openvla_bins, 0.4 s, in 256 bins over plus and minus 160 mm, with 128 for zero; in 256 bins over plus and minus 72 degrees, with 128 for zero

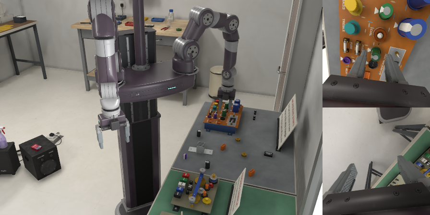R -185 133 1219, 1 88 47, 91 -20 35, 94. L 365 6 1781, 0 87 50, 95 15 -27, 42. Base. Camera 938, -1 -88 -47

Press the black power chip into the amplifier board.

128 128 128 128 128 128 255 144 129 90 128 112 118 115 128 128 128
